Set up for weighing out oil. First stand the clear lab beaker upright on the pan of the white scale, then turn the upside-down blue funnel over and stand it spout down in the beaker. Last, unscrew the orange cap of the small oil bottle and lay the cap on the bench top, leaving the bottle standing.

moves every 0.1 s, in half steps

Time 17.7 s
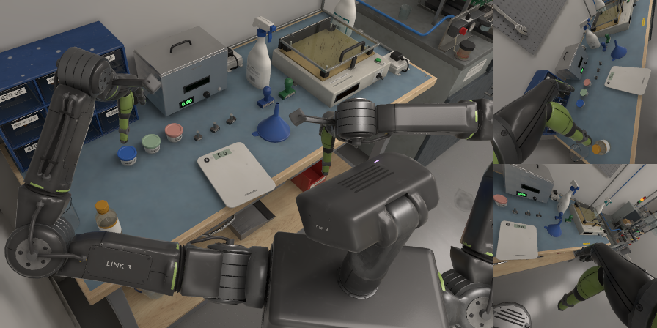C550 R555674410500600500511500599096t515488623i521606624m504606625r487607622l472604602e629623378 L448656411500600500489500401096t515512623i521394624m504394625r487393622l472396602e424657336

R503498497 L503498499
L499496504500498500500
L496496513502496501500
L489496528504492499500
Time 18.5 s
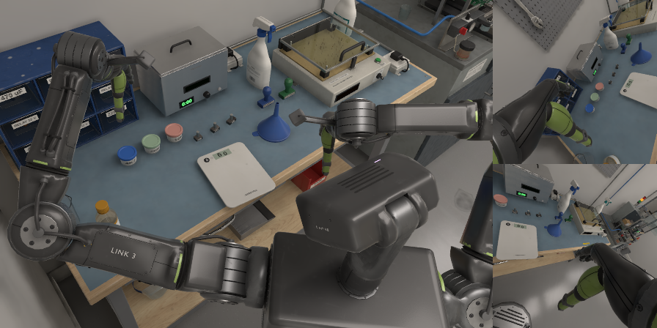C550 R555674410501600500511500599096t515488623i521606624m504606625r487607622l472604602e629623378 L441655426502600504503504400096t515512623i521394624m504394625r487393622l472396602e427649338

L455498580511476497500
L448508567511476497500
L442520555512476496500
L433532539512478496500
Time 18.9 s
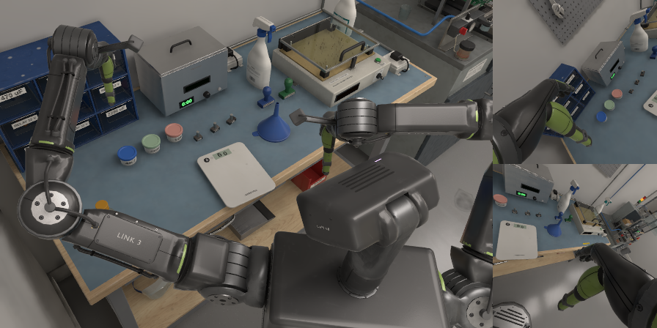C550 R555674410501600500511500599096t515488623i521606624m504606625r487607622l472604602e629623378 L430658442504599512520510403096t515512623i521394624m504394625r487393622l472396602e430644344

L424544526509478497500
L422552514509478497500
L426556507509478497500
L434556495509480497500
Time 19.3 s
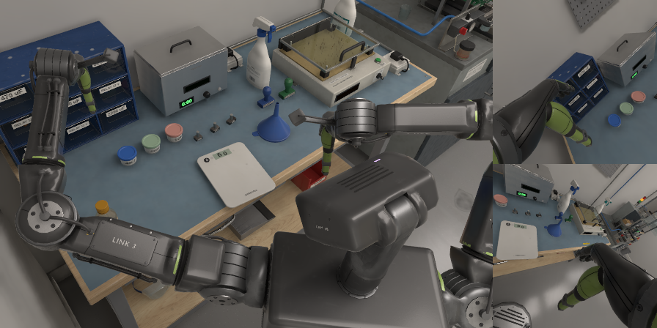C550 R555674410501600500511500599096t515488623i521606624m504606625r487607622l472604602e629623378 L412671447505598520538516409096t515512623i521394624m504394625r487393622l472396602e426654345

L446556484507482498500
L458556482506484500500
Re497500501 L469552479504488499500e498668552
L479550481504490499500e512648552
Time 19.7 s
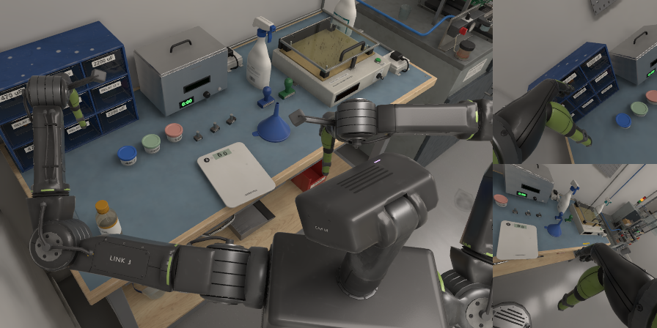C550 R555674410501600500511500599096t515488623i521606624m504606625r487607622l472604602e630623378 L403681444504597525547521414096t515512623i521394624m504394625r487393622l472396602e423679349

L477546474501488498500e515602524
L486524479501492498500
L496506486
hold
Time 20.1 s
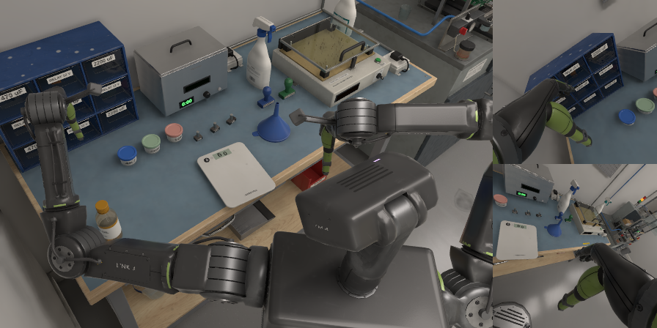C550 R555674410501600500511500599096t515488623i521606624m504606625r487607622l472604602e630623378 L400687441504596527552521417096t515512623i521394624m504394625r487393622l472396602e425694353

hold
hold
hold
hold
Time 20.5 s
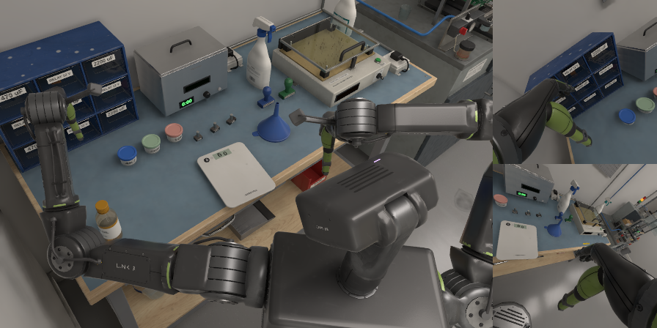C550 R555674410501600500511500599096t515488623i521606624m504606625r487607622l472604602e630623378 L400687441504596526552520417096t515512623i521394624m504394625r487393622l472396602e425694352

L503494497
L506492496
hold
hold
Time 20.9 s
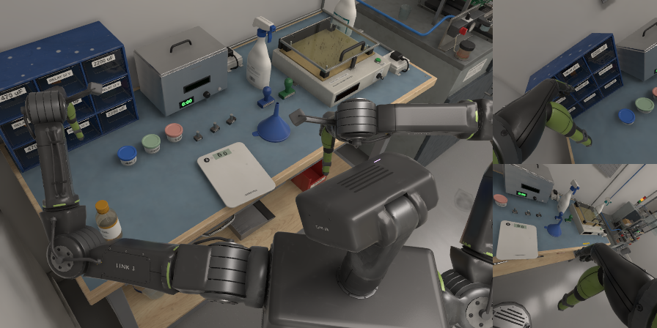C550 R555674410501600500511500599096t515488623i521606624m504606625r487607622l472604602e630623378 L400686441504596526552520417096t515512623i521394624m504394625r487393622l472396602e425694352

hold
L501504490
L498512480502498501500
L496526467503494499500
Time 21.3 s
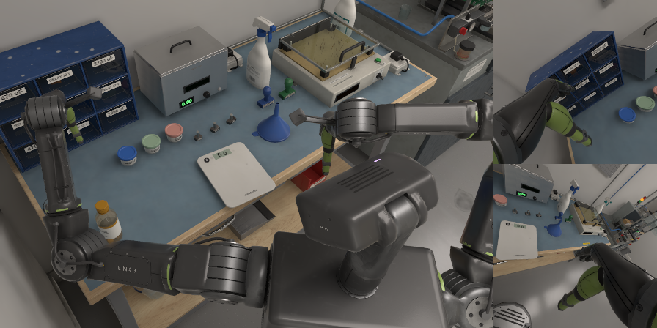C550 R555674410501600500511500599096t515488623i521606624m504606625r487607622l472604602e630623378 L400689438503596527553521418096t515512623i521394624m504394625r487393622l472396602e426697353

L492538455503492499500
L488550441504490499500
L485558430505488497500
L483564425505486497500
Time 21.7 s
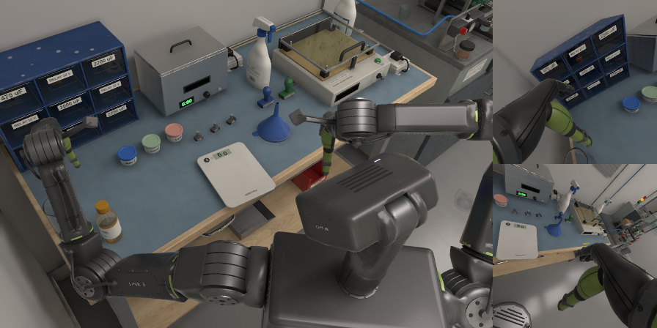C550 R555674410501600500511500599096t515488623i521606624m504606625r487607622l472604602e630623378 L396700425503595531561523424096t515512623i521394624m504394625r487393622l472396602e432714350

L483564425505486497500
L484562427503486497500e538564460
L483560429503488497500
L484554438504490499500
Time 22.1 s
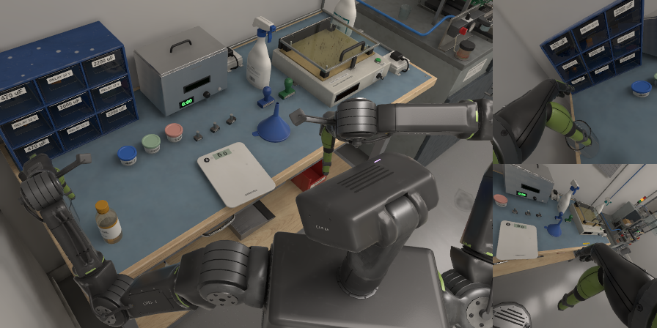C550 R555674410501600500511500599096t515488623i521606624m504606625r487607622l472604602e630623378 L392714409501594535569525432096t515512623i521394624m504394625r487393622l472396602e441729342

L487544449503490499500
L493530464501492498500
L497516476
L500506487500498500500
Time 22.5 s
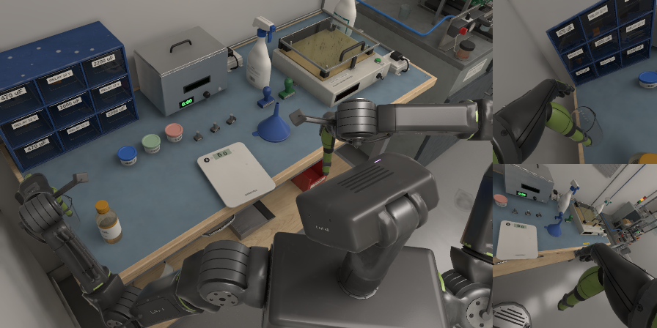C550 R555674410501600500511500599096t515488623i521606624m504606625r487607622l472604602e630623378 L390720402500593536572525435096t515512623i521394624m504394625r487393622l472396602e446735338

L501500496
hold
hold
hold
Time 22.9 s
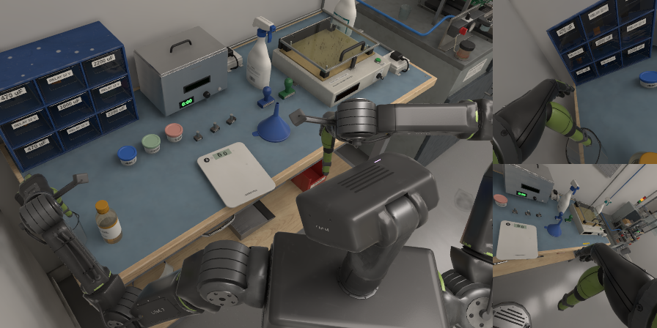C550 R555674410501600500511500599096t515488623i521606624m504606625r487607622l472604602e629623378 L390721402500593536572525435096t515512623i521394624m504394625r487393622l472396602e447736338

hold
hold
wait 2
L507496492
L513496481
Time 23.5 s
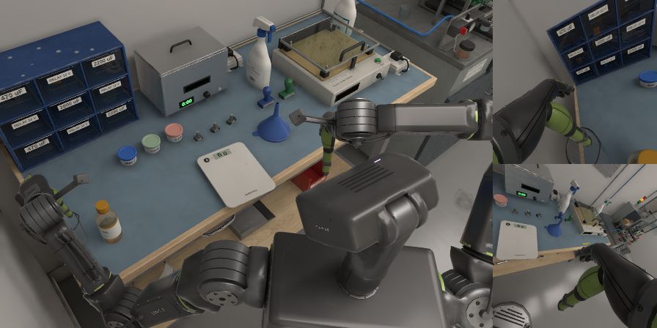C550 R555674410501600500511500599096t515488623i521606624m504606625r487607622l472604602e629623378 L391720401500593536572525435096t515512623i521394624m504394625r487393622l472396602e447736338

L523498468
L529498455502502501500
L533498450
L533498452
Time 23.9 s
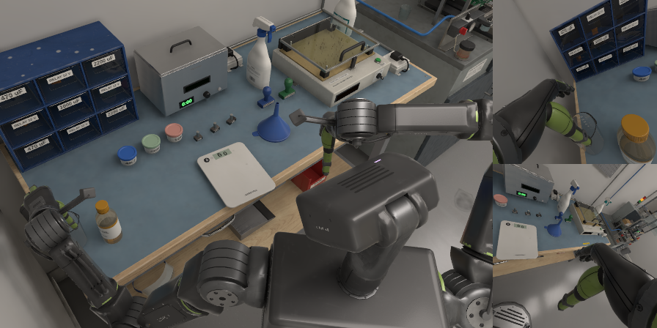C550 R555674410501600500511500599096t515488623i521606624m504606625r487607622l472604602e629623378 L397720392499593537572526435096t515512623i521394624m504394625r487393622l472396602e451740334

L524498464
L516498476
L508498488
hold
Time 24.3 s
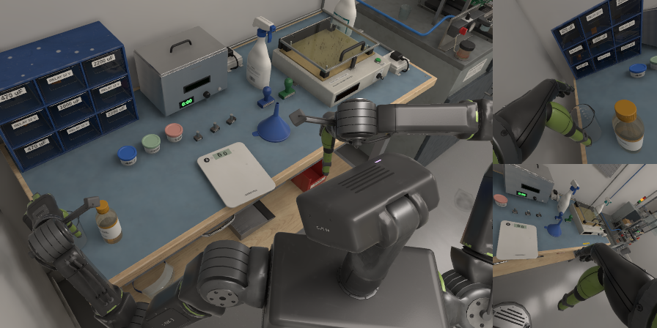C550 R555674410501600500511500599096t515488623i521606624m504606625r487607622l472604602e629623378 L400721388500593536572526435096t515512623i521394624m504394625r487393622l472396602e453741331

hold
hold
L502502501t500496501i500505501m500505500r500505500l500503502
L502508501
L502518501i500506501m500505500r500505500l500503502
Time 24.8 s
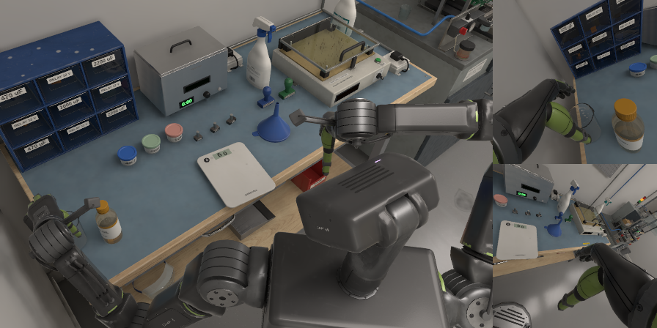C550 R555674410501600500511500599096t515488623i521606624m504606625r487607622l472604602e629623378 L400722388500593536572525435095t515508624i521399625m504398625r488398622l472398604e454742331

L501528503t500497501i500501500m500501500r500504500l500503502
L501536504t500491502i500504501m500501500
L499542504t500497500i500501500m500503500
L499538504t500493501i500504501
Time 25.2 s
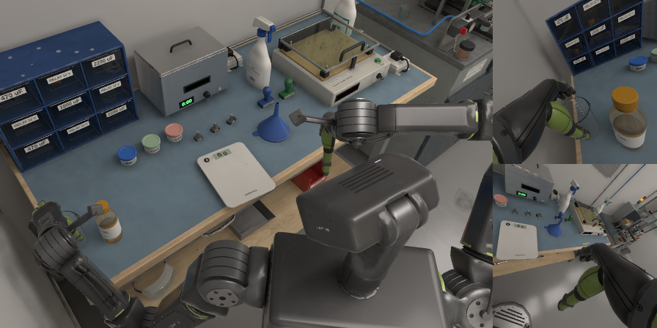C550 R555674410501600500511500599096t515488623i521606624m504606625r487607622l472604602e629623378 L399731389500593536572525435086t515502625i521402626m504400625r488401622l472401605e459745330

L501532504t500487501i500507501m500504500
L501522503t500502499i500499499m500501500
L502512501i500497499
L501504498i500495499m500499500
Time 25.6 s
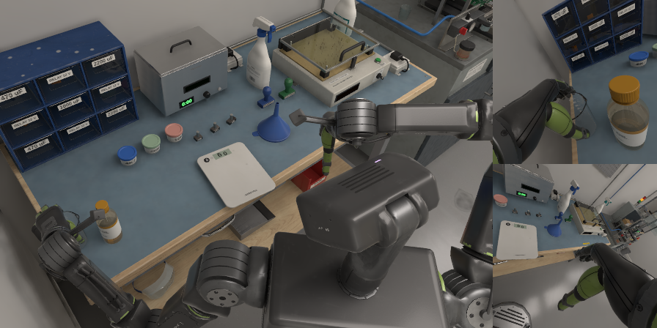C550 R555674410501600500511500599096t515488623i521606624m504606625r487607622l472604602e629623378 L399735389500593536572525435084t515502625i521403625m504402625r488401622l472401605e462747330

L501500498i500498500
hold
Lt500494500i500505500m500505500r500505500l500502501
hold
Lt500494500m500505500r500505500
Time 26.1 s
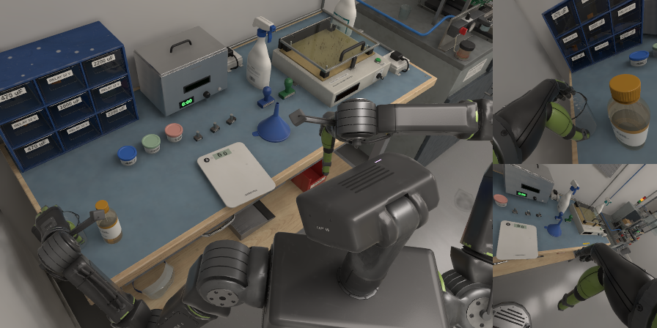C550 R555674410501600500511500599096t515488623i521606624m504606625r487607622l472604602e629623378 L399735389500593536572525435079t515500624i521405625m504405625r488405622l472402606e462747330

Lt500495500i500505500m500505500r500505500l501503501
Lt500495500i500505500m500505500r500505500
Lt500495500i500501500m500505500r500505500
Lt500495500i500498500m500505500r500505500l500507502
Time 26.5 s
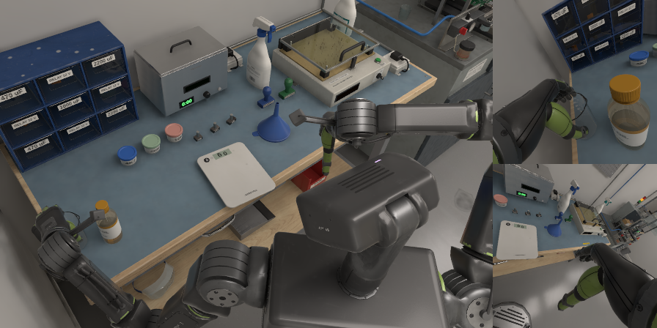C550 R555674410501600500511500599096t515488623i521606624m504606625r487607622l472604602e629623378 L399735389500593536572525435069t515494624i521409625m504411625r488410622l473405607e462747330

Lt499500500m500505500r500505500l500512502
Lt500495500i500504500m500501500l500507502
Lt500486500i500509501m500503500
Lt501477498i500513500m500505499
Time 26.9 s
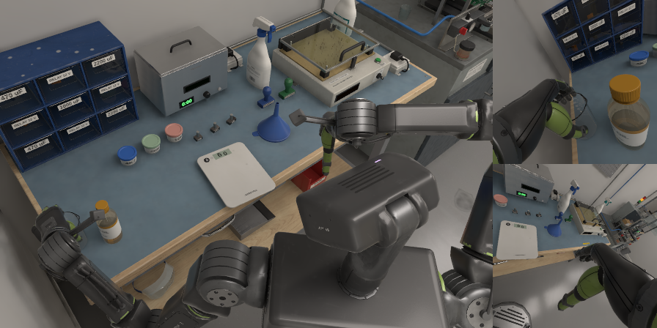C550 R555674410501600500511500599096t515488623i521606624m504606625r487607622l472604602e629623378 L399735389500593536572525435067t515493624i521410625m504412625r488415622l473414609e462747330

Lt501478498m500506499
Lt501478498i499512500m500508499r500502500l500502500
Lt501478497m500509499
Lr500502500
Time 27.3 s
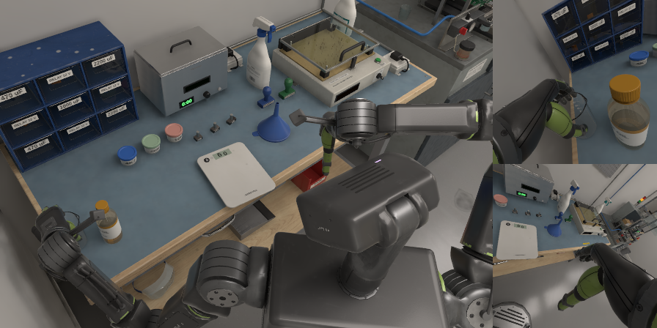C550 R555674410501600500511500599096t515488623i521606624m504606625r487607622l472604602e629623378 L399735389500593536572525435064t516491625i521412625m504412625r488416622l473415609e462747330

hold
Lr500503500
L503496499
L502486501
L501474503
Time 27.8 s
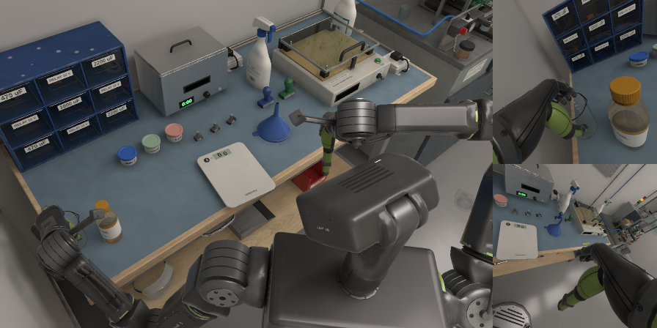C550 R555674410501600500511500599096t515488623i521606624m504606625r487607622l472604602e629623378 L399734390500593536572525435064t516491624i521412625m504412625r487417622l473415609e462747330

L498456514497504501500
L493440529497510503500t499477497
L484428548496516505500
L480424561494522506500
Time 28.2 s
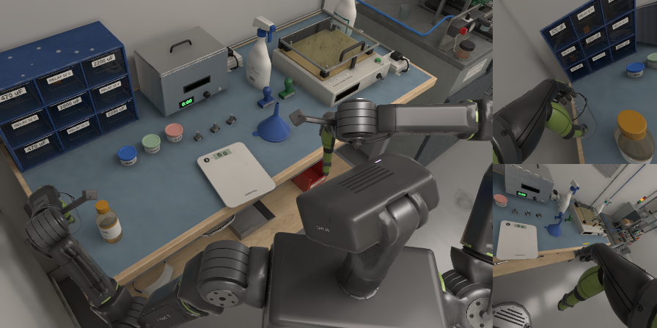C550 R555674410501600500511500599096t515488623i521606624m504606625r487607622l472604602e629623378 L396721398501594534565525428064t515491624i521412625m504412625r487417622l473415609e451740334

L484424568493526508500
L494428570493526508500
L515436564498528508500
L539442553500530506500
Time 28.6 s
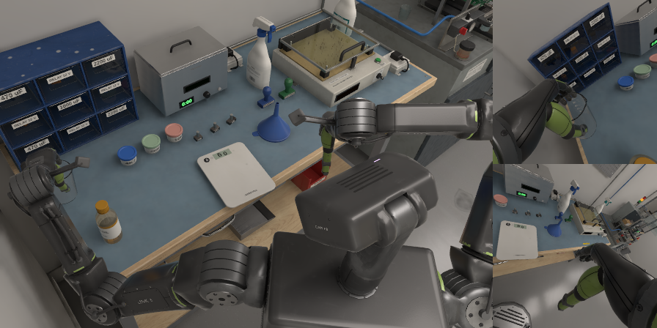C550 R555674410501600500511500599096t515488623i521606624m504606625r487607622l472604602e630623378 L396708413503596529547524415064t515491624i521412625m504412625r487417622l473415609e437725341

L569448541503532505500
L587452535503534503500
L597456532504536501500
L598458530504536501500
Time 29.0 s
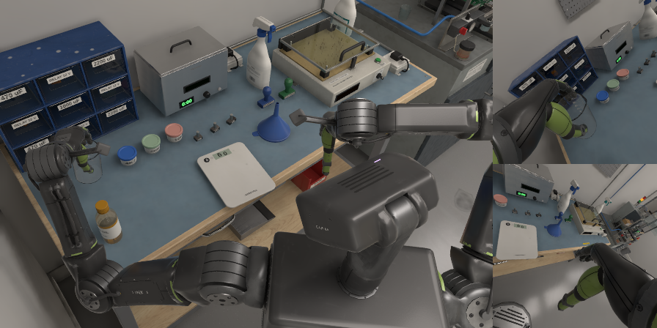C550 R555674410501600500511500599096t515488623i521606624m504606625r487607622l472604602e630623378 L415698421508595529523527406064t515491624i521412625m504412625r487417622l473415609e434719346

L598458528506534502500
L600460529504534499500
L599468530504534499500
L599478530503532499500
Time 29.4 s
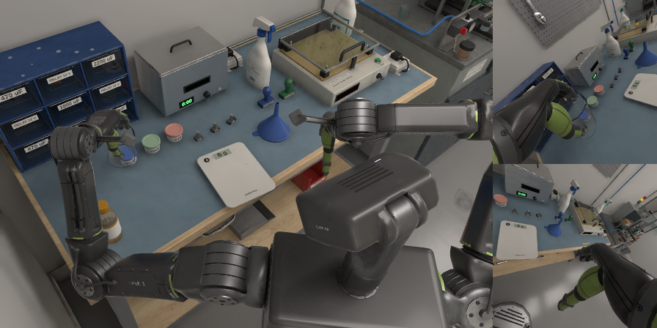C550 R555674410501600500511500599096t515488623i521606624m504606625r487607622l472604602e629623378 L436691428515595529498530405064t515491624i521412625m504412625r487417622l473415609e432714350

L600494529501528498500
L601510527499526496500
L601526527499524496500
L601538527497522495500
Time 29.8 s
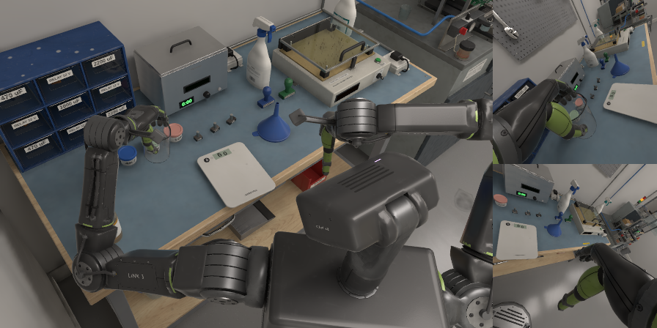C550 R555674410501600500511500599096t515488623i521606624m504606625r487607622l472604602e629623378 L457695435521595524481528406064t515491624i521412625m504412625r487417622l473415609e432712354

L601542525496520494500
L601540525496520492500
L601540527498520493500
L599540526497520495500
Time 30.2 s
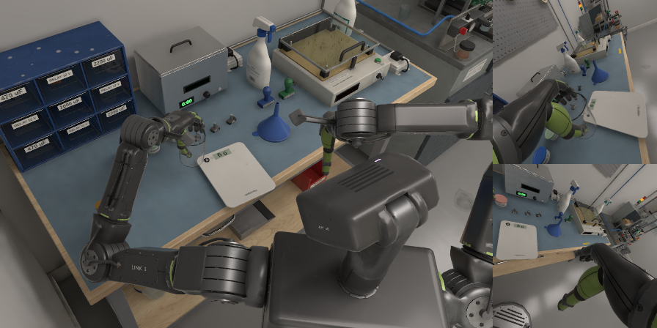C550 R555674410501600500511500599096t515488623i521606624m504606625r487607622l472604602e629623378 L479704440528595517467526409064t515491624i521412625m504412625r487417622l473415609e434714358

L601542527497520495500e532524544
L601540527497520495500e541530549
L599540526497520495500
L591540524497518495500
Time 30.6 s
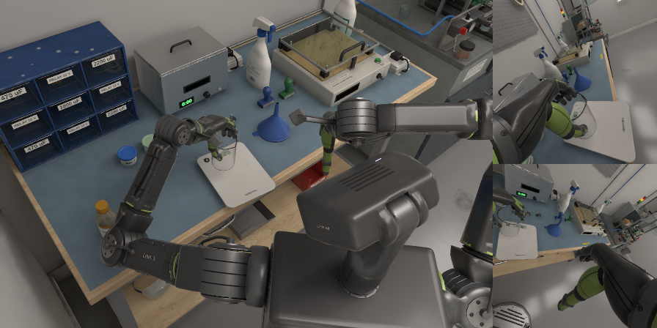C550 R555674410501600500511500599096t515488623i521606624m504606625r487607622l472604602e629623378 L500713446533594509455524414064t515491624i521412625m504412625r487417622l473415609e442719369

L572544519499514496500
L553546513499510496500
L530542506501506498500
L515536501
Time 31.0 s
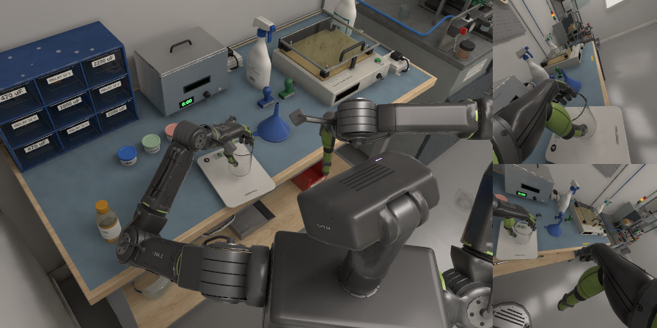C550 R555674410501600500511500599096t515488623i521606624m504606625r487607622l472604602e629623378 L509722449535593506450525417064t515491624i521412625m504412625r487417622l473415609e448724372

L505528497
L503516499
R503498499
L503498499
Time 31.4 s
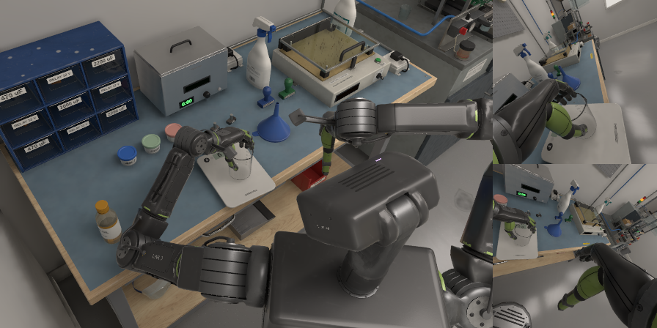C550 R555674410501600500511500599096t515488623i521606624m504606625r487607622l472604602e629623378 L510726449535593507450525417064t515491624i521412625m504412625r487417622l473415609e449726370

hold
hold
L501498496
L501500496
L501504498
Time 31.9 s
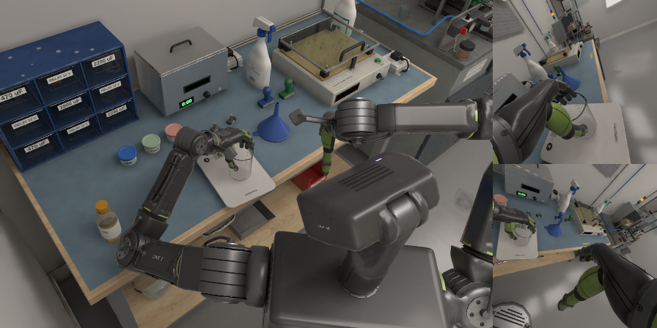C550 R555674410501600500511500599096t515488623i521606624m504606625r487607622l472604602e629623378 L510727449535593507450525417064t515491624i521412625m504412625r487417622l473415609e449726370

L501506498
L503506499
L503506499
L503508497
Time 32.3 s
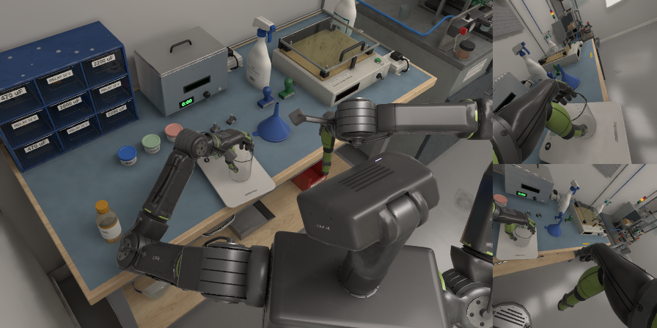C550 R555674410501600500511500599096t515488623i521606624m504606625r487607622l472604602e629623378 L510729449535593507450525417064t515491624i521412625m504412625r487417622l473415609e449727369

L501506496
L501506496500502500500
L503496499500500500500
L503496499
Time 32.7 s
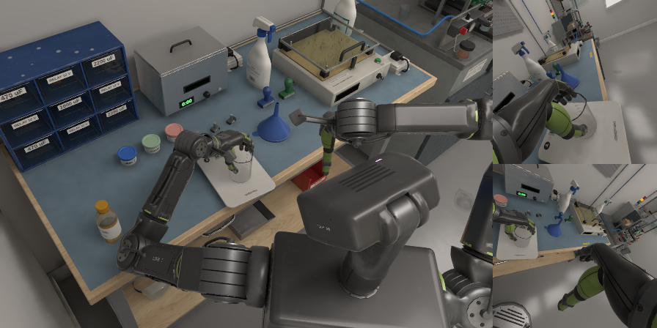C550 R555674410501600500511500599096t515488623i521606624m504606625r487607622l472604602e629623378 L510729449536593507450525417064t515491624i521413625m504412625r487417622l473415609e449727369

hold
hold
hold
hold
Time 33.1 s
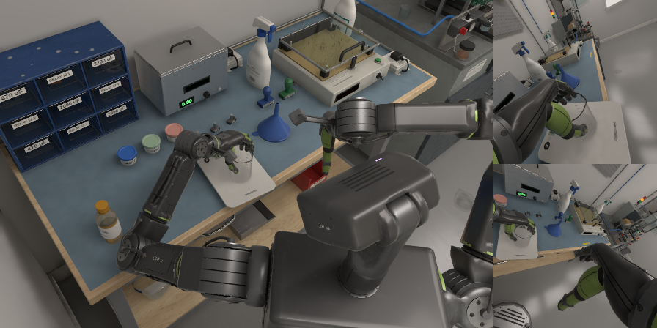C550 R555674410501600500511500599096t515488623i521606624m504606625r487607622l472604602e629623378 L510729449536593507450525417063t515491624i521413625m504412625r487417622l473415609e449727369

Lt500485499i500507500m501505500
Lt500497500i500502500m500501500r500501500
Lt500502500i500498500m500498500r500498500l500498500
Lt500503500i500496500m500496500r500496500l501499501
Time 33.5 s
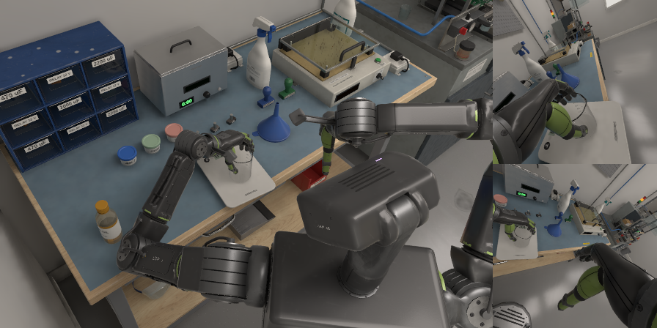C550 R555674410501600500511500599096t515488623i521606624m504606625r487607622l472604602e629623378 L510729449536593507450525417067t515494624i521411625m504411625r487416622l472414609e449727369

Lt500508500i500493500m500493500r500490500l500492499
Lt500519498i500482498m500484500r500484500l500485494
Lt500515499i500487499m500488500r500486500l500487495
Li500493500r500489500l499490495
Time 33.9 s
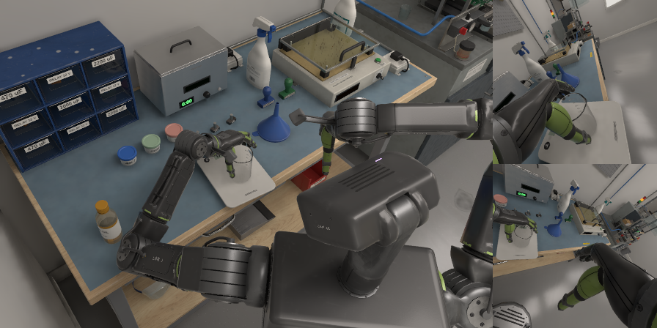C550 R555674410501600500511500599096t515488623i521606624m504606625r487607622l472604602e629623378 L510729449536593507450525417096t515510623i521395624m504397625r487400622l473400605e449727369

L501498496500502500500t500501501
Li500502501
Ll500500501
hold
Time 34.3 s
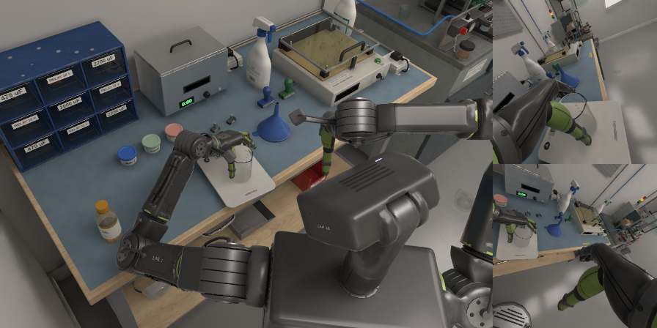C550 R555674410501600500511500599096t515488623i521606624m504606625r487607622l472604602e629623378 L510729449536593506449525418096t515510623i521397625m504397625r487397622l472397603e449727369

Ll501500500
L503496499
L503494499l500498499
L501486498
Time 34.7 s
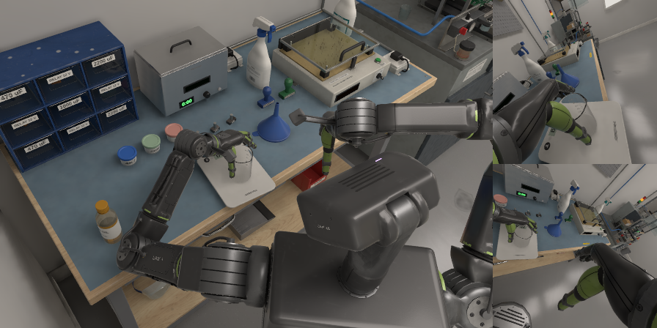C550 R555674410501600500511500599096t515488623i521606624m504606625r487607622l472604602e629623378 L510729449536593506449525418096t515510623i521397625m504397625r487396622l473399604e449727369

L499474496
L497460497
L497448497
L497438501499498502500
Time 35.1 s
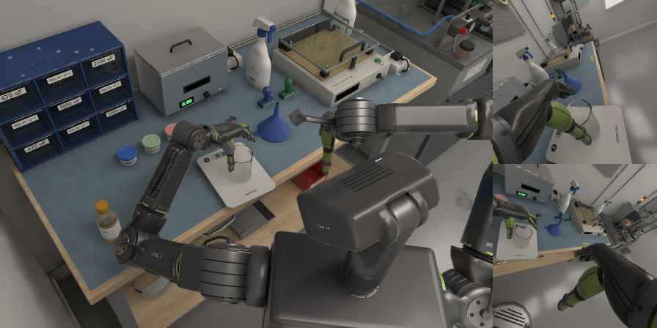C550 R555674410501600500511500599096t515488623i521606624m504606625r487607622l472604602e629623378 L509722449536593506449525418096t515510623i521397625m504397625r487396622l472398603e448724372

L502438507499496502500t500491501i500507500m500508500r500507500l500506503
L512448523498492506500t500487501i500511500m500512500r500511500l500509504
L524464544495488509500i500511500m500512500r500511500l500509504
L536482564494484511500i500511500m500512500r500511500l500507503
